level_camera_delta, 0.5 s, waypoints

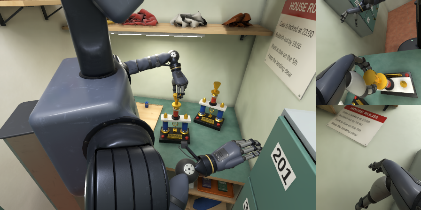R 294 465 379, 81 54 22, 52 -84 14, 96, tips 15 -12 123, 21 106 124, 4 106 125, -13 107 122, -28 104 102. L 108 479 831, 0 100 0, -36 0 93, 40, tips 16 -19 125, 24 -74 125, 7 -74 125, -10 -43 56, -22 -42 51. Base. Camera 1602, -1 55 83, 100 1 0

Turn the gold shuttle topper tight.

R500500500t500500500i500500500m500500500r500500500l500500500 L500500500500397501505t500503500i500497500m500497500r500501501l500500500 B500500500
